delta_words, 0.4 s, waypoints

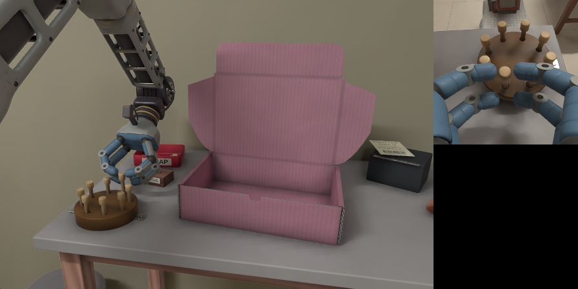R -194 295 645, -17 63 -76, -98 -1 22, 17, tips 19 -16 130, 18 16 130, -18 16 130, -18 -16 130. Camera 1130, 0 31 95, 100 -1 0

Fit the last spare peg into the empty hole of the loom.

R up 9t500499500i500500500m500500500r500500500
